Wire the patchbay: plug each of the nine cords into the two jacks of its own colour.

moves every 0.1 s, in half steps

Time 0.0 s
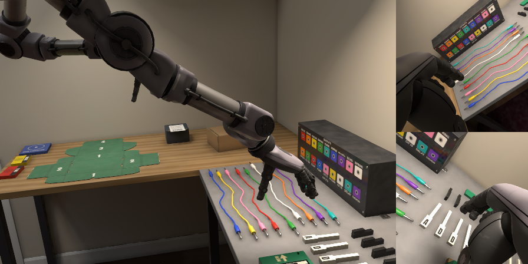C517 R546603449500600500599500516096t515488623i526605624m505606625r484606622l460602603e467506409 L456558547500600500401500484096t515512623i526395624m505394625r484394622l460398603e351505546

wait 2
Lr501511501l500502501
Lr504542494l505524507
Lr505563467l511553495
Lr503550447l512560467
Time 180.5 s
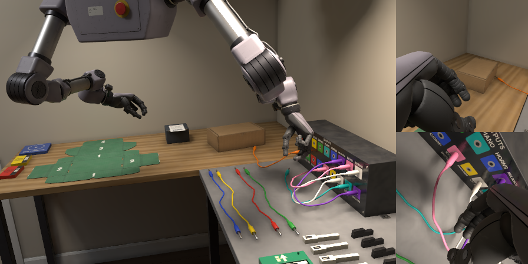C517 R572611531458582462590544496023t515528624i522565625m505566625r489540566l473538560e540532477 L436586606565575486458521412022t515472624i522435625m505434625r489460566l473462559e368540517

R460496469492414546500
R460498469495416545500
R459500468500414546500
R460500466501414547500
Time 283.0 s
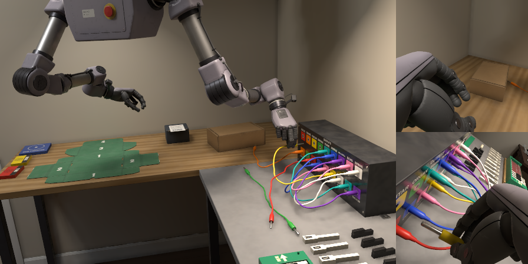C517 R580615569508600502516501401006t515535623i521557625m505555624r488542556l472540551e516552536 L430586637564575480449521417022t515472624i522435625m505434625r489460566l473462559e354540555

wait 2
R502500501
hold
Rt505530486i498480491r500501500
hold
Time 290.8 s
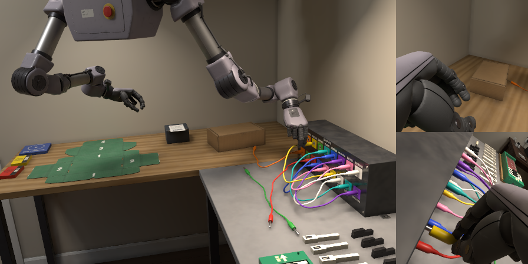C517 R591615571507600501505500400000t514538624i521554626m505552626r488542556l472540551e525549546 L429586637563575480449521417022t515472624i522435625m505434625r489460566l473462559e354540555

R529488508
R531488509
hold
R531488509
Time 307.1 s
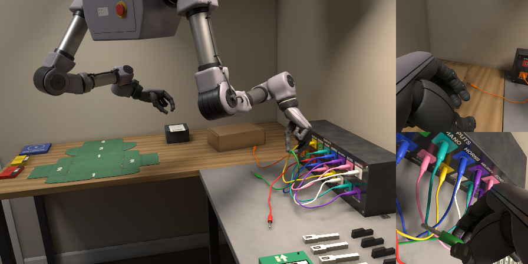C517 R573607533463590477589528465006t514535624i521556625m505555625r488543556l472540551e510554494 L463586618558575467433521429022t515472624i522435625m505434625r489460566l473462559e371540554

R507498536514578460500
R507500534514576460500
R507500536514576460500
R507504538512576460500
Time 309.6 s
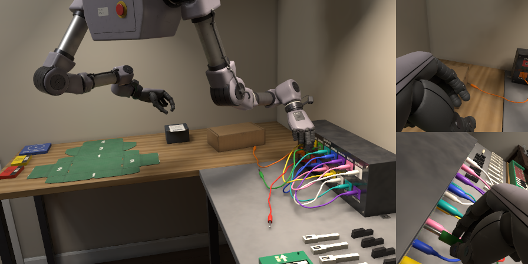C517 R593615559509600501514500401006t515535624i521556625m505555625r488543556l472540551e520555535 L463586619558575467433521429022t515472624i522435625m505434625r489460566l473462559e371540554

hold
hold
R504500501
R510500502t506536483i498478489m500484491
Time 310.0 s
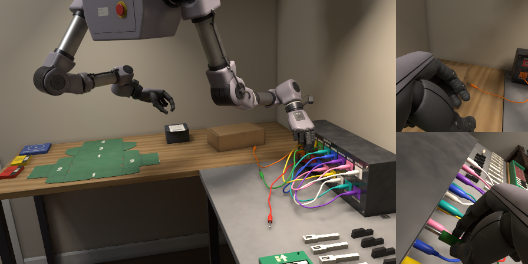C517 R593615559510600501514500401006t515535624i521556625m505555625r488543556l472540551e521555535 L463586619558575467433521429022t515472624i522435625m505434625r489460566l473462559e371540554

R514498503
R516498501
R516496503
R515494505
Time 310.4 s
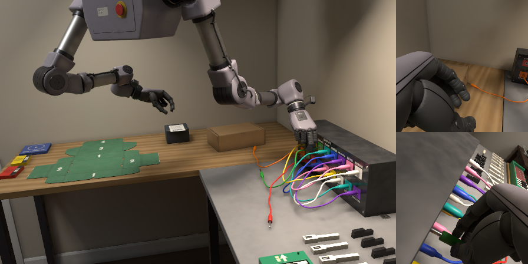C517 R595615559509600501513500401006t514535624i521556625m505555625r488543556l472540551e523554536 L463586618558575467432521429022t515472624i522435625m505434625r489460566l473462559e371540554

hold
R509498504
hold
R508498502
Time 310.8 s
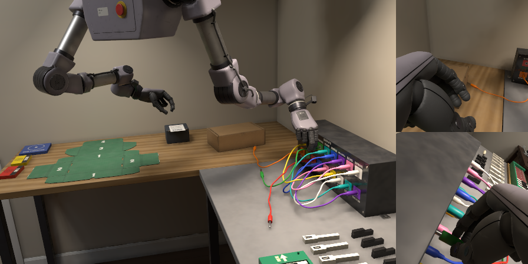C517 R596615559509600501513500401006t514535624i521556625m505555625r488543556l472540551e524553537 L463586618558575467432521429022t515472624i522435625m505434625r489460566l473462559e371540554

R508498502500500498500
hold
hold
R504500503t508539480i498476488m500483490
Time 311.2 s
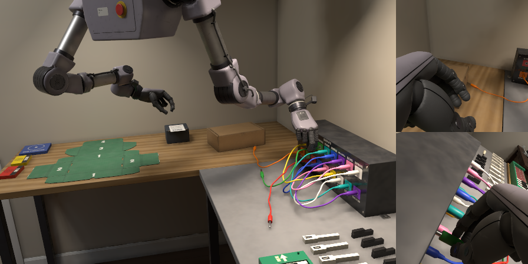C517 R596615559509600501513500401006t514535624i521556625m505555625r488543556l472540551e524553537 L463586618558575467432521429022t515472624i522435625m505434625r489460566l473462559e371540554

R502502502t508540478i498475487m500482489
R500502502
Rt506532485i498481491m500486492
R502502500t502511497i499493498m500495498
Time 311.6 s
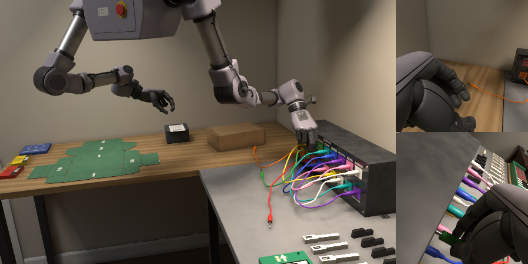C517 R596615559510600501513500401006t514535624i521556625m505555625r488543556l472540551e523554537 L463586619558575467433521429022t515472624i522435625m505434625r489460566l473462559e371540554

Rt500499500i500501500m500501500
hold
Rt500500499m500501500
Rt500500499i500501500
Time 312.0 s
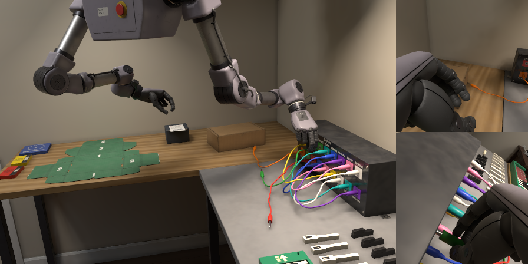C517 R596615559510600501513500401010t514532625i521558626m505557625r488543556l472540551e523554537 L463586619558575467433521429022t515472624i522435625m505434625r489460566l473462559e371540554

Rt500498500i500503500m500503500
Rt501495500i501506500m500507500r500499503l500499503
Rt501496500m500508499r500498506l501498505
Rt501499500m500504500r500497507l501498505
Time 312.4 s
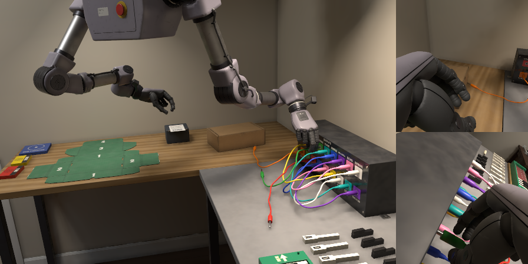C517 R596615559510600501513500401021t515528624i522564626m505564625r488541560l473538554e523554537 L463586619558575467433521429022t515472624i522435625m505434625r489460566l473462559e371540554

R496500499500502500500r500498506l500499505
R484502499500508502500r500499504l500500504
R472504496500514502500r500500503
R478502498500510502500
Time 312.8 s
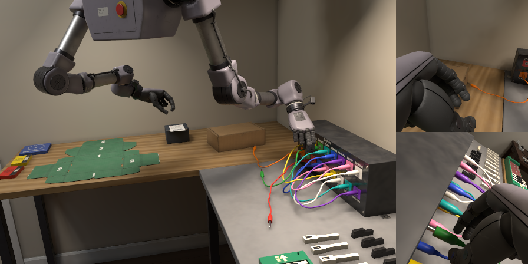C517 R593616559509600500507500400020t515529624i522564626m505564625r489540565l473538559e522554537 L463586619558575467433521429022t515472624i522435625m505434625r489460566l473462559e371540554

Rt500501500i500497500m500499500l500500501
Rt500505500i499494500m500495500
R500500500i499494500
Rt500504500i499494499m500495500
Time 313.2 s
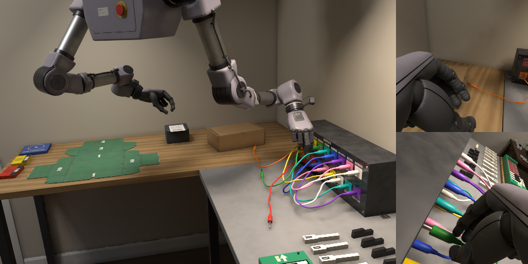C517 R592616559509600500506500400011t515533624i521559626m505560625r489540566l473538560e522554537 L463586619558575467433521429022t515472624i522435625m505434625r489460566l473462559e371540554

Rt500504500i499493499m500495500
Rt500504500m500495500
Rt500504500i500501500m500495500
Rt500499500i500501500m500495500
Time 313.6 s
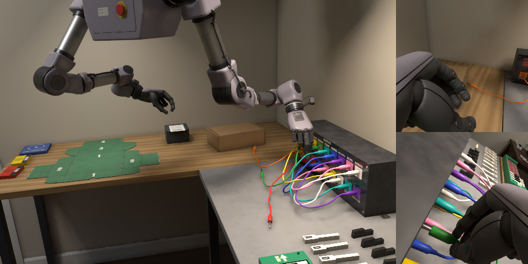C517 R592616559509600500506500400005t515535625i521556626m505555625r489540566l473538560e522554537 L463586619558575467433521429022t515472624i522435625m505434625r489460566l473462559e371540554

Rt501510497i499494498m500496498
Rt503526489i499485494m500489493r500500497l500500498
Rt506540479i498478490m500483488
Rt507542476i498477489m500481488r500500497l500500497
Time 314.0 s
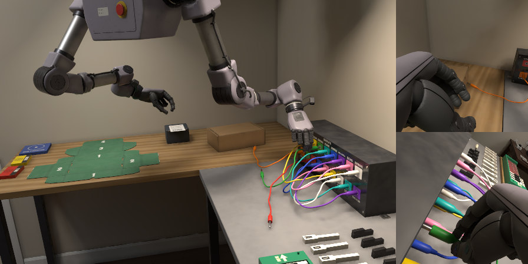C517 R592616559509600500506500400001t514538624i521554625m505553625r489540563l473538558e522554537 L463586619558575467433521429022t515472624i522435625m505434625r489460566l473462559e371540554

Rr500500497
Rl500500498
Rt507541476i498476488m500480488r500500497l500500498
Rr500501497l500500498
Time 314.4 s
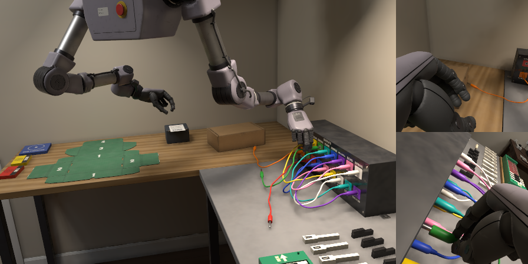C517 R592616559509600500506500400000t514538624i521554625m505553625r489540561l473538555e522554537 L463586619558575467433521429022t515472624i522435625m505434625r489460566l473462559e371540554

Rl500500498
Ri498475488r500501497l500501498
R510498502
R520494502
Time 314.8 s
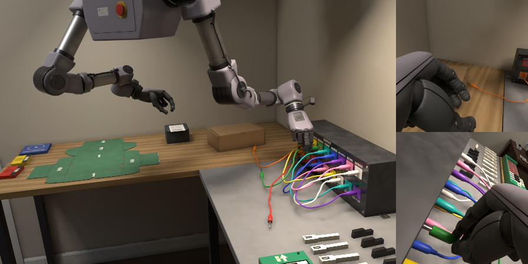C517 R592616559508600500506500400000t514538624i521554626m505553625r488541557l473539553e522554537 L463586618558575467432521429022t515472624i522435625m505434625r489460566l473462559e371540554

R522492502t507542475m500479487r500501499l500501498
R522490504
R524490505
R524490505
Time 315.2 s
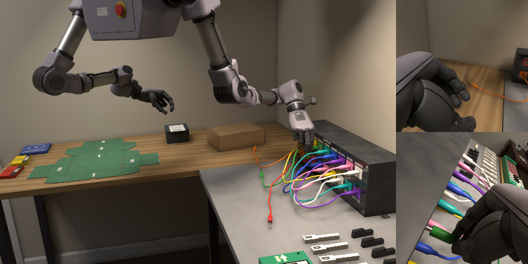C517 R593615559507600500506499400000t514539624i521555626m505553625r488542556l472539551e524553537 L462586618558575467432521429022t515472624i522435625m505434625r489460566l473462559e371540554

R525490507
R527490507
R527488507
R529488506
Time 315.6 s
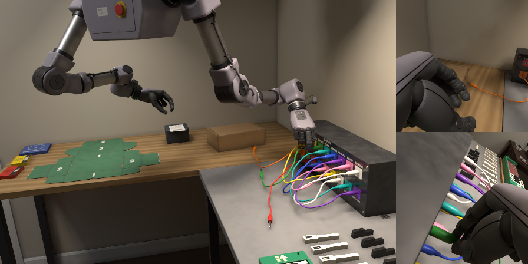C517 R595615559507600500506500400000t514539624i521555626m505553625r488542556l472539551e525553538 L463586618558575467432521429022t515472624i522435625m505434625r489460566l473462559e371540554

hold
hold
hold
R518496504
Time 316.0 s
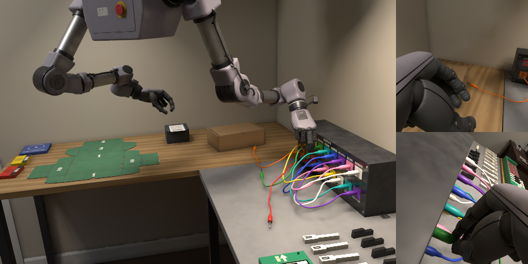C517 R595615559507600500506499400000t514539624i521555626m505553625r488542556l472539551e525553538 L463586618558575467432521429022t515472624i522435625m505434625r489460566l473462559e371540554

R522498504
R525494505
R527492505
hold
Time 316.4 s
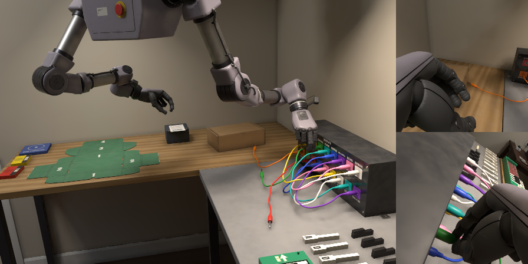C517 R596615559507600500506499400000t514539624i521555626m505553625r488542556l472539551e526552539 L462586618558575467432521429022t515472624i522435625m505434625r489460566l473462559e371540554

hold
hold
R512496502t507538479i498477489m500482489
R500500500t504520491i499491495m500494495r500499504l500499503
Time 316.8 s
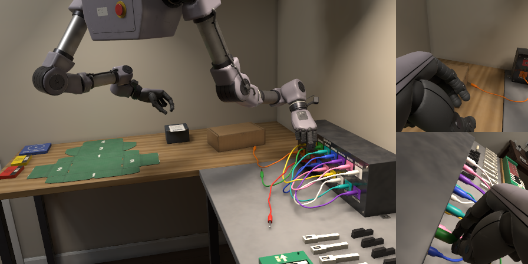C517 R595615559508600500506500400000t514539624i521555626m505553625r488542556l472539551e526552539 L463586618558575467432521429022t515472624i522435625m505434625r489460566l473462559e371540554

R500500500t501498499i501506499m500507499r500498508l500499506
Rt501490501i501513501m500512500r500499507l500499506
Rt501488501i501511500m500512501r500499506l500499505
Ri501506500m500507501l500499503
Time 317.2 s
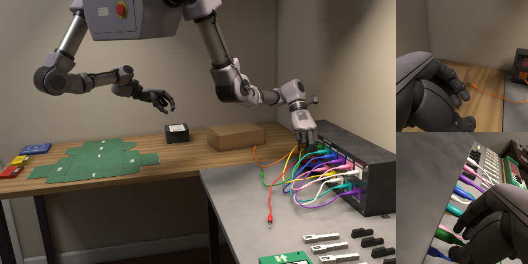C517 R596615559509600500506500400022t515529624i522566626m505566625r489540565l473538558e525553538 L463586619558575467433521429022t515472624i522435625m505434625r489460566l473462559e371540554

R498500500t500497500i500500499m500502500
Rm500499500
hold
R500496500
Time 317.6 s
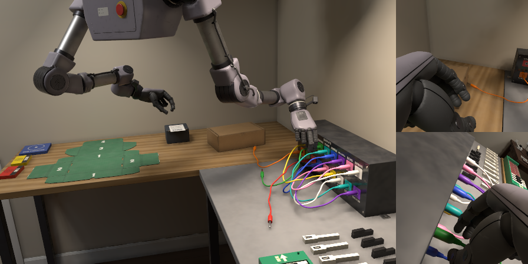C517 R595615559509600500506500400023t515528624i522566625m505565625r489540566l473537559e524553538 L463586619558575467433521429022t515472624i522435625m505434625r489460566l473462559e371540554

R496490499
R489480496
R475470491
R457468479500494500500
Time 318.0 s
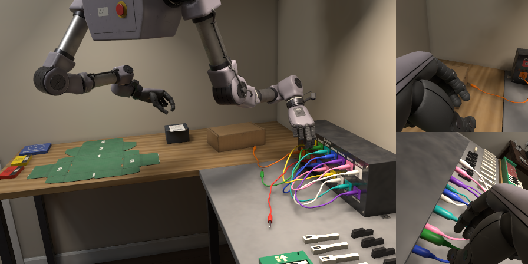C517 R593611559509600500507500400023t515528624i522565625m505565625r489540566l473537559e522554536 L463586619558575467433521429022t515472624i522435625m505434625r489460566l473462559e371540554

R436472461500484500500
R420478439500472500500
R414484422498460500500
R416486410498450500500
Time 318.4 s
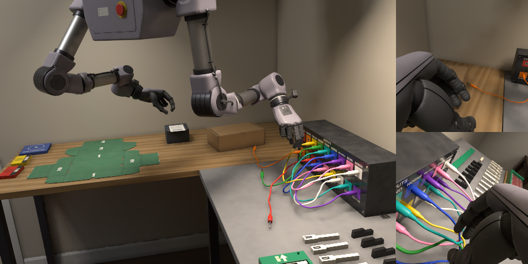C517 R576606545509600502529499404023t515528624i522565625m505565625r489540566l473537559e505559519 L463586619558575467432521429022t515472624i522435625m505434625r489460566l473462559e371540554

R418488402498446500500
R421492396498444500500
R424494393498444500500
R431498396500448500500
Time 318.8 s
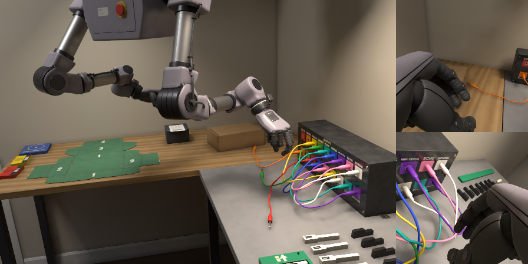C517 R560604524508600504564498423023t515528624i522565625m505565625r489540566l473537559e483551489 L463586619558575467432521429022t515472624i522435625m505434625r489460566l473462559e371540554

R435502397500450500500
R441508407500460500500
R454514425500474500500
R468516447500486500500
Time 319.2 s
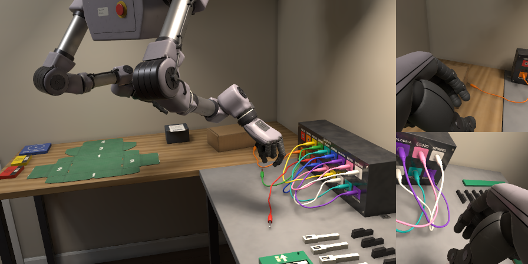C517 R549606506506600506582498442023t515528624i522565625m505565625r489540566l473537559e473532463 L463586619558575467432521429022t515472624i522435625m505434625r489460566l473462559e371540554

R482516468500494500500
R493510486
R497506495
hold
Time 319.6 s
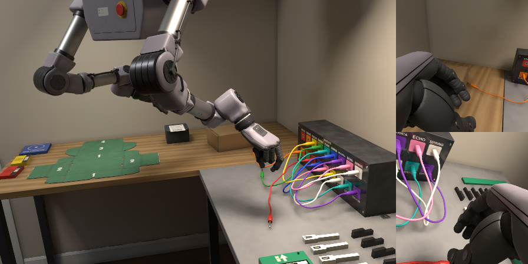C517 R547607503506600506583498444023t515528624i522565625m505565625r489540566l473537559e472527459 L463586619558575467433521429022t515472624i522435625m505434625r489460566l473462559e371540554

hold
hold
B501501504
B504503515
B508507531
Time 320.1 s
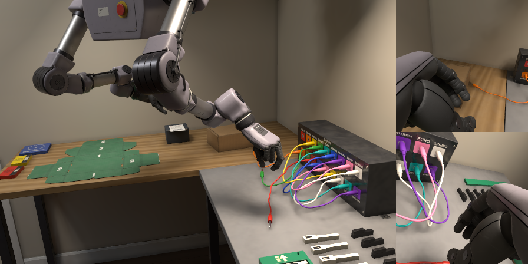C517 R547608505506600506583498445023t515528624i522565625m505565625r489540566l473537559e473527461 L462586619558575468434521428022t515472624i522435625m505434625r489460566l473462559e371540553

B512510548
B516513561
B518514568
B518515572
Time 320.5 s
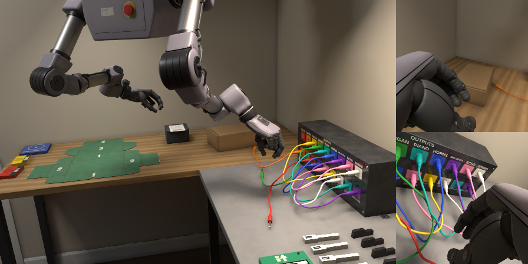C517 R553607530505600507591498459023t515528624i522565625m505565625r489540566l473537559e487528474 L450586629563575478446521418022t515472624i522435625m505434625r489460566l473462559e371540549

B518515571
B517514566
B515512559
B511509545
